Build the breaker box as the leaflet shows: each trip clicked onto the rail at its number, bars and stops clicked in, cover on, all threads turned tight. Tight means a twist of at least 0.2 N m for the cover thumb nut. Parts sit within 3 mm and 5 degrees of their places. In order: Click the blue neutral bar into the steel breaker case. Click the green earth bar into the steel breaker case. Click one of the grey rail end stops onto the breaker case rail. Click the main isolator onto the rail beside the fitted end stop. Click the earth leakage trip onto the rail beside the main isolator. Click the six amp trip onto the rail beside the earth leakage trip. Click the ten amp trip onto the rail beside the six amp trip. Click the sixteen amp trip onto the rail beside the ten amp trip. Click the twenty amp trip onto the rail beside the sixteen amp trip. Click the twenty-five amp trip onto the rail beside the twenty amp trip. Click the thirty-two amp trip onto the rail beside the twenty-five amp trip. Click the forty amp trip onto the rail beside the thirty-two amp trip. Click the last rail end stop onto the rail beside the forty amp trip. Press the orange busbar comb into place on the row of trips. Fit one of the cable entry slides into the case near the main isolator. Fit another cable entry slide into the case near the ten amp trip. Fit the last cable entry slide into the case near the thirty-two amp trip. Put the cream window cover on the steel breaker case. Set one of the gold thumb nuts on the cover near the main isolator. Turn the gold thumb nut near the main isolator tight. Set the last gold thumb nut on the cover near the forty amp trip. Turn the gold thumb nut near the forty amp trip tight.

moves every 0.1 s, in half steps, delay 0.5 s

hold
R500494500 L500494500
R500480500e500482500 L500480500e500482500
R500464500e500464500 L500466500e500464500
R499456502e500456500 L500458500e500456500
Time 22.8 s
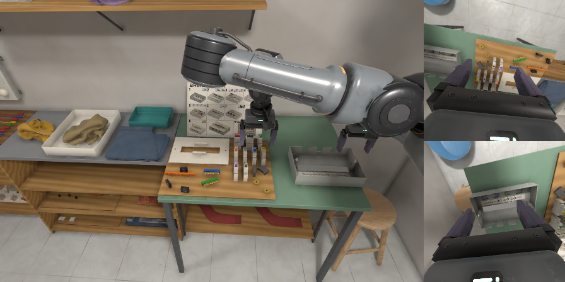C540 R635675439500600500400500507094e687649371 L538653426500600500400500507094e499552372

R500460500e500458500 L500460500e500460500
R500470500e501464498 L500468500e499468502
R500486500e501480498 L500484500e500482500
hold
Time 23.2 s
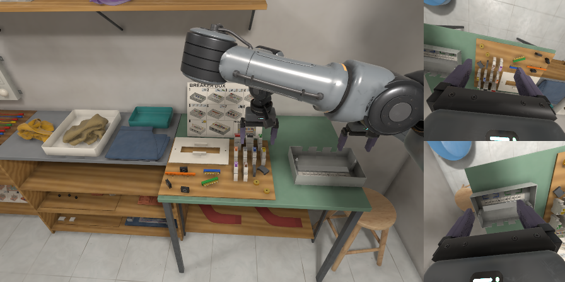C540 R635672438500600500400500507094e687647371 L538650426500600500400500507094e499551372

hold
hold
hold
hold
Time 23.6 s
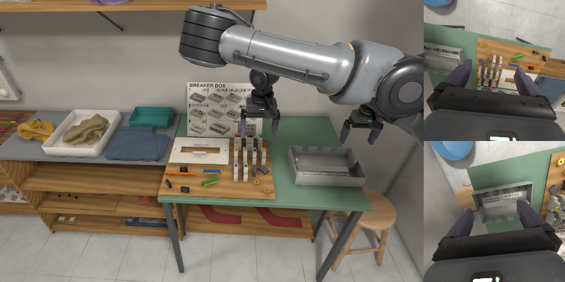C540 R635664439500600500400500507094e687638371 L538642426500600500400500507094e499542372

Re506500505
Re514498513
Re516498517
hold
Re507498508
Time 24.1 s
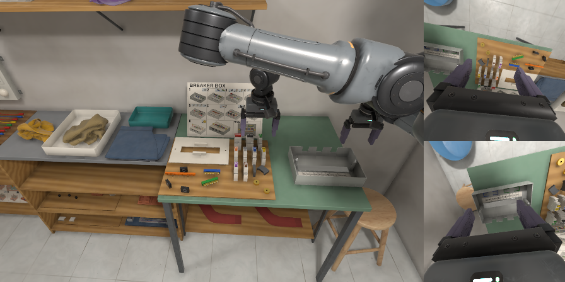C540 R635665439500600500400500507094e687638371 L538642426500600500400500507094e499541372

hold
hold
hold
hold
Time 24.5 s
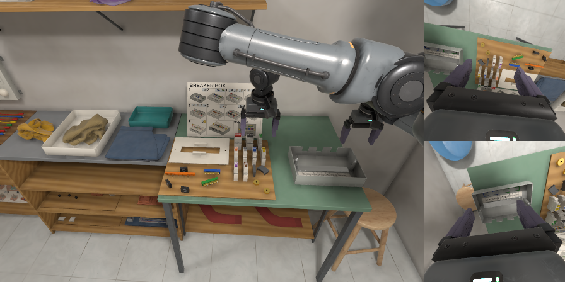C540 R635665439500600500400500507094e690637373 L538642426500600500400500507094e499541372

B501503500
B504508501
B507514501
B509521502
B511526502
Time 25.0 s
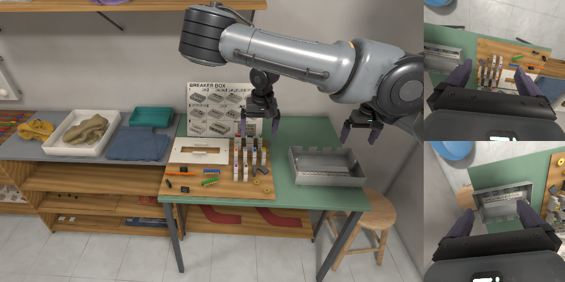C540 R635665439500600500400500507094e691637374 L538642426500600500400500507094e499541372

B514531503
B516536503
B518541503
B521546504
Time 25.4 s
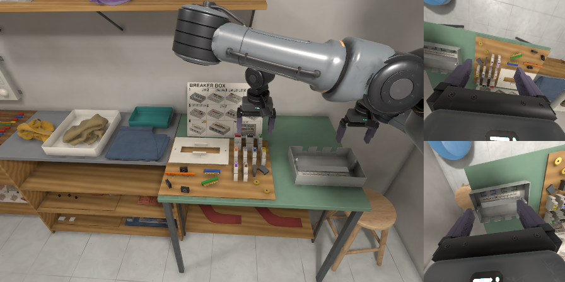C540 R630665441500600500400500507094e687637376 L533642428500600500400500506094e496541374

B523550504
B524554505
B525557505
B526559505
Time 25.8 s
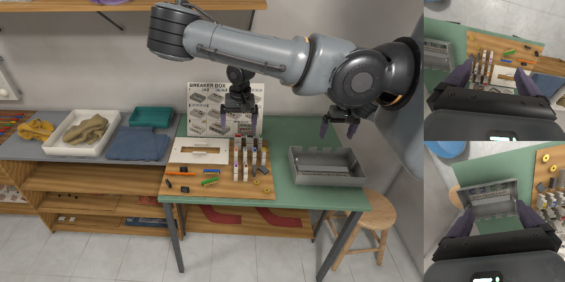C540 R616665448500600500400500506094e674637383 L519642434500600500400500505094e482541379

B527562505
B528564505
B529565506
B529566506
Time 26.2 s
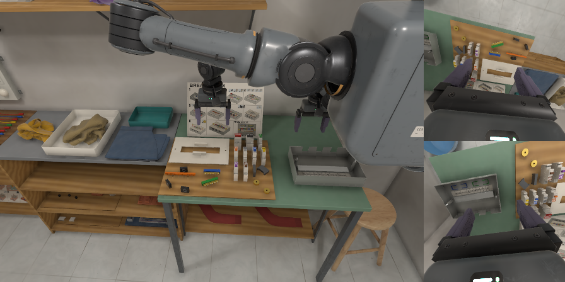C540 R592665459500600500400500504094e653637394 L495642444500600500400500504094e461541389

B529566506
B529566505
B529565505
B529563505
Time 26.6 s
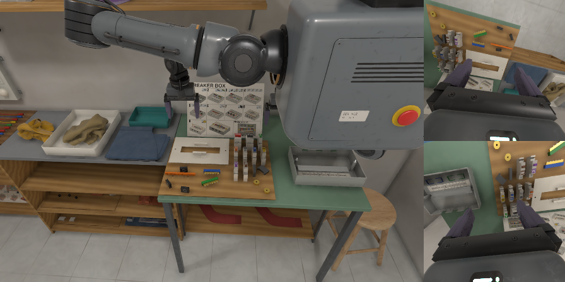C540 R563665472500600500400500503094e626637408 L467642456500600500400500502094e434541399

B528561505
B526559505
B524556505
B523553505
